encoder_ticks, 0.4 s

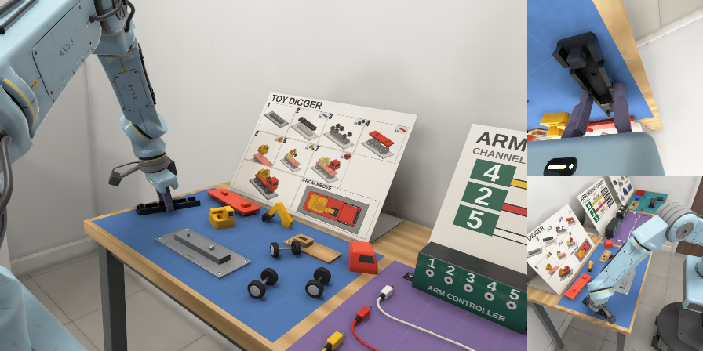R joints -41 57 -3 84 -25 38 59, 564 362 14, 21 -7 -97, 29 96 0, 31. Torso joints 505. Camera 27 -361 372, 75 59 -30, 64 -77 7
1585,2693,2016,3003,1761,2485,2716,31,505

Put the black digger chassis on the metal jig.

1587,2658,2019,3005,1757,2524,2693,1,505
